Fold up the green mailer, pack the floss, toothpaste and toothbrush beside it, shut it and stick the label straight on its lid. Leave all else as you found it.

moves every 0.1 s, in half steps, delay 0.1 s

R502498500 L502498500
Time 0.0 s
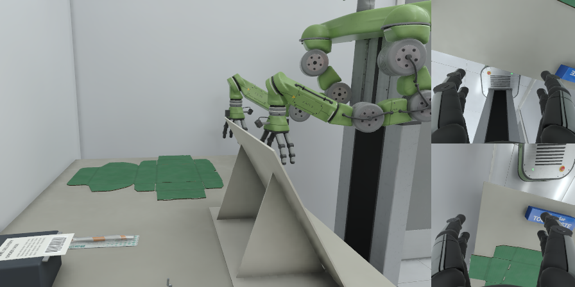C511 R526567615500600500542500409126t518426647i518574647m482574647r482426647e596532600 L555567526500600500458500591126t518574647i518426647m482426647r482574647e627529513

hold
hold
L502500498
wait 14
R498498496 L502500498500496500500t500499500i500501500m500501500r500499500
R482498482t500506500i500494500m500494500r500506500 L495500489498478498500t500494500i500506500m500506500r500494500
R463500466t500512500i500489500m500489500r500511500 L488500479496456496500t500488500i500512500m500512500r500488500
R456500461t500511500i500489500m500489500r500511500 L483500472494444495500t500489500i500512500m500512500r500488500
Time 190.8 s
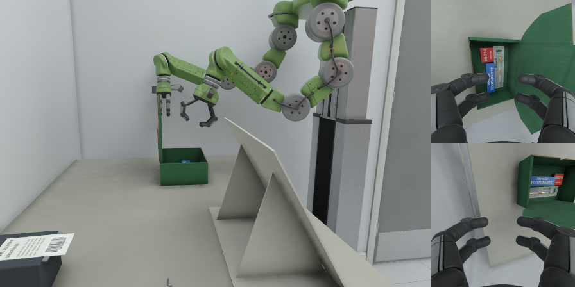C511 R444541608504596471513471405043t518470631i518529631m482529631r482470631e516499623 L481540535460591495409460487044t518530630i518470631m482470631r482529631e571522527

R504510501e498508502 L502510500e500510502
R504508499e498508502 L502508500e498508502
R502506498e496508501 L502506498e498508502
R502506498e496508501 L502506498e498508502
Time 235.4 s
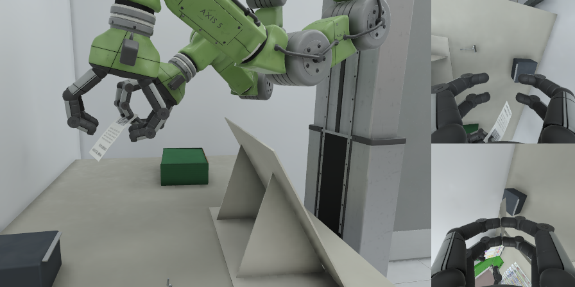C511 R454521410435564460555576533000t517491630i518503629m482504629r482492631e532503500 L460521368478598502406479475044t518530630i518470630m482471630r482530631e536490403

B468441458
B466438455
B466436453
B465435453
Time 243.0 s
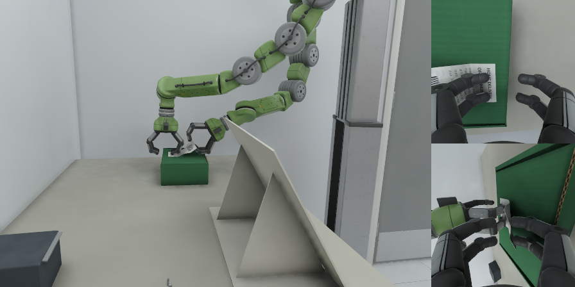C511 R477562551414550490550586506021t518482630i518519630m482525632r482482630e588511606 L453572549495600499401495489044t518530630i518470631m482470630r482530631e529492530

R535488501500500500500m500495498 L508514499
R537484502m500494497 Lm500498504
R532478509500502498500m500495499 Li500499502m500499503
R521474519499502496500m500496500 Li500499502m500499503
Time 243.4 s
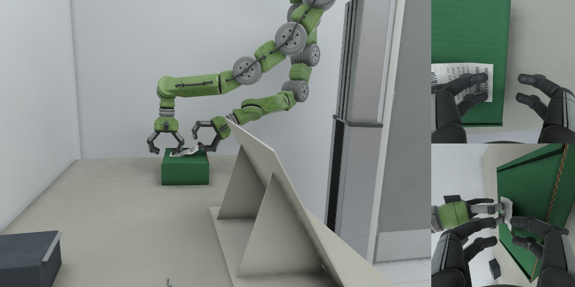C511 R483560551414550491550587506020t518482631i518518630m482522630r482482630e592511608 L453572549495600500401495489046t518530630i518469631m482467631r482530631e529492530

R502482540500506490500 L506516497m500499503
R486492565500510484500
R475498585501512478500
R470500598500514474500 L508516499498500502500i500499501m500498503
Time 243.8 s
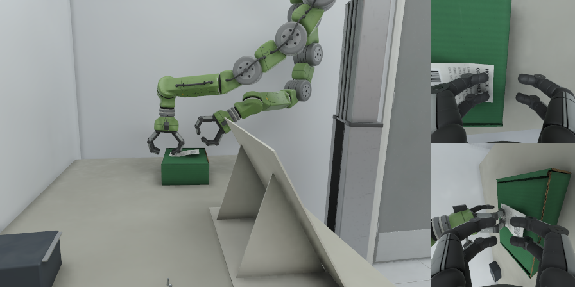C511 R484556562418557494557582503020t518482631i518518630m482518630r482482630e595510612 L453572549495600500401495489044t518530630i518470631m482469631r482530631e529492530

R469498602500516474500 L516514500497500509500
R469498604500516474500 L526512500498500514500m500498502
R469496604502516473500 L535510501497500519500m500497503
R472496595502516473500 L535508501496500517500i500496502
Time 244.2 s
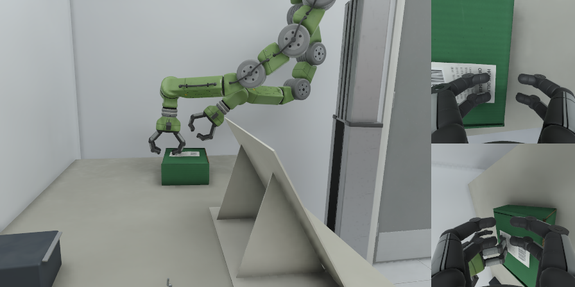C511 R477557583430572502572570496020t518482631i518518630m482518630r482482630e591508611 L455572549488599499401488489042t518530630i518472630m482473630r482530631e538498529

R480496570501512482500 L524508500498500510500m500493503
R489498544502508488500 Li500495502
Li500494502m500492503
Lm500491503
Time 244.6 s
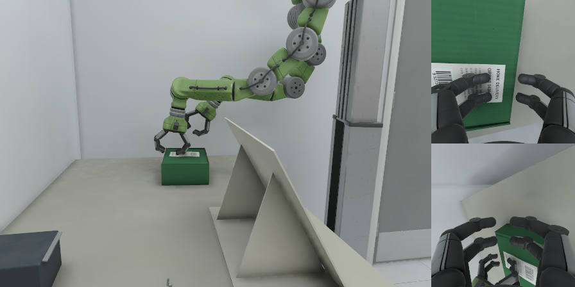C511 R474556596440580507579560491020t518482631i518518630m482518630r482482630e586507611 L458571549482598498402482490042t518530630i518472630m482473630r482530631e542501528

Lm500491503
R502498500 Li500494502m500491503
L514510498m500491503
L526510500499502504500m500491503
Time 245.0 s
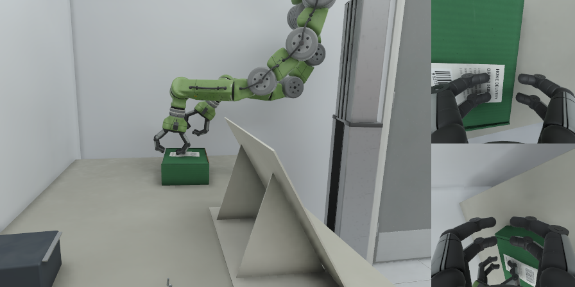C511 R474556596440580507579560491020t518482631i518518630m482518630r482482630e586507611 L457571549482598498402482490043t518530630i518471630m482472631r482530631e542501528

L536510500499504506500m500491503
L543510502499504504500
L545512501
L543512502
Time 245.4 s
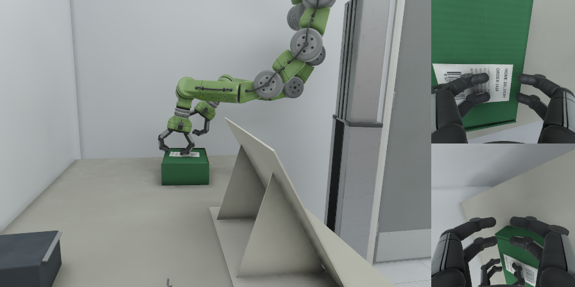C511 R474556596440580507579560491020t518482631i518518630m482518630r482482630e586507611 L462571550479598498403479491044t518530630i518470630m482470631r482530631e548504527

R500500500 L541512502i500496502
L543512502
L545512501
L545512501
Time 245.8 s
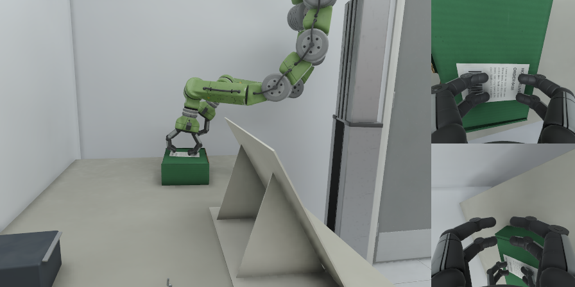C511 R474556596440580507579560491020t518482631i518518630m482518630r482482630e586507611 L469571550479598498403479492045t518530630i518469631m482470631r482530631e555506526

L540512500
L532512499i500497502
L522512501
hold
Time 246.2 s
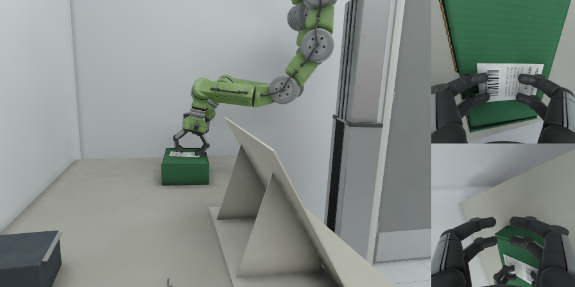C511 R474556596440580507579560491020t518482631i518518630m482518630r482482630e586507611 L476571551479598498403479492044t518530630i518470631m482470631r482530631e561508524

hold
L508510499
hold
L508504499
L506486499
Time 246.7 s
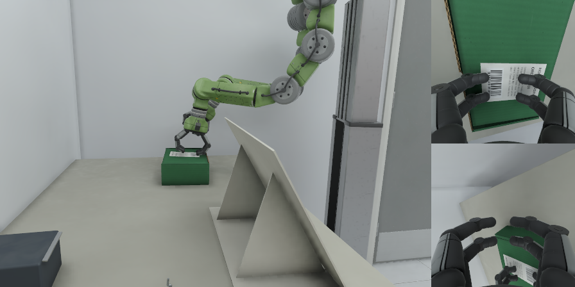C511 R474556596440580507579560491020t518482631i518518630m482518630r482482630e586507611 L477571551480598498402480492044t518530630i518470631m482469631r482530631e562508524

L504468497m500493502
L497454494i500500499m500499500
L494452485i500503498m500505498
L489458467m500506498
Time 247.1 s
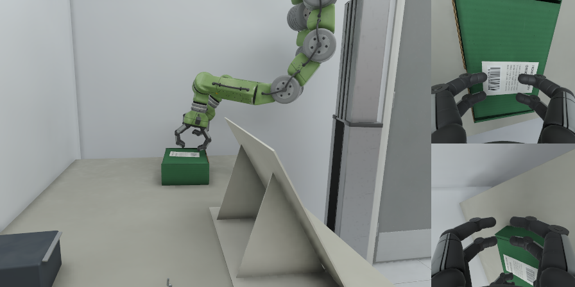C511 R474556596440580507579560491020t518482631i518518630m482518630r482482630e586507611 L477565550479598498403479492046t518530630i518468632m482464633r482530631e562507524

L484462448500500498500m500505498
L481462426501498496500
L476460411501498494500
L473458405
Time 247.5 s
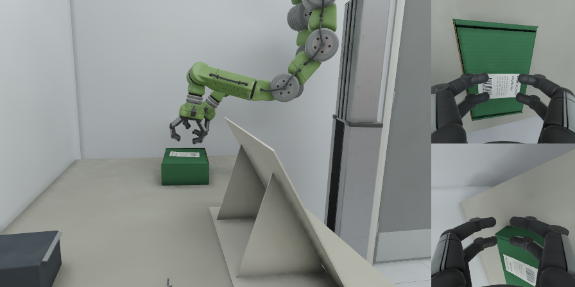C511 R474556596440580507579560491020t518482631i518518630m482518630r482482630e586507611 L473557538481598499402481491044t518530630i518470631m482469631r482530631e560506522

L473458403499500496500
L473458405499500494500
L474460413
L482470436497498496500
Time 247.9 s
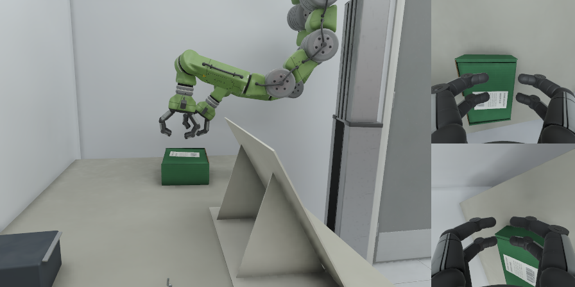C511 R474556596440580507579560491020t518482631i518518630m482518630r482482630e586507611 L467549518485599499402485491044t518530630i518470631m482470630r482530631e554502517

L490480461
L497490482
hold
L502500502500500500500
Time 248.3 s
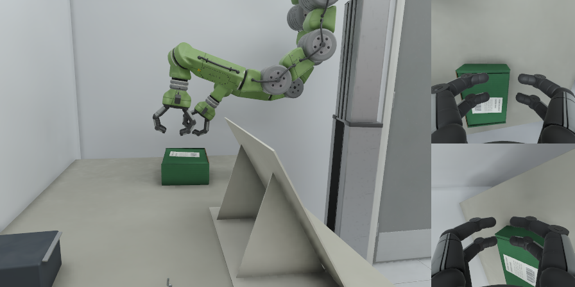C511 R474556596440580508579560491020t518482631i518518630m482518630r482482630e586507611 L465545510486599498401486490044t518530630i518470631m482470630r482530631e549499515

hold
L502498502
hold
hold
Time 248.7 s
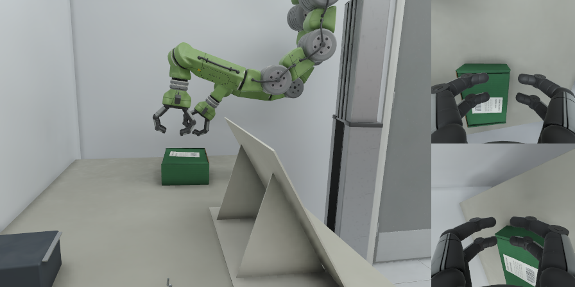C511 R474556596440580507579560491020t518482631i518518630m482518630r482482630e586507611 L465545511486599498401486490044t518530630i518470631m482470630r482530631e549499515

hold
hold
hold
hold
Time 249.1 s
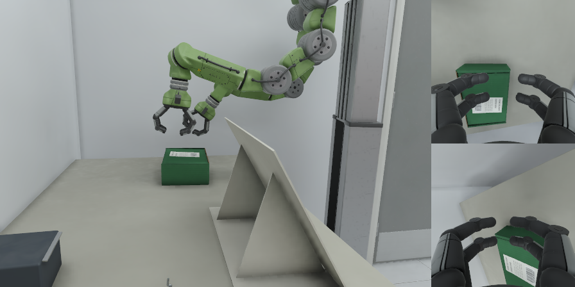C511 R474556596440580508579560491020t518482631i518518630m482518630r482482630e586507611 L465545511486599498401486490044t518530630i518470631m482470630r482530631e549499515

done
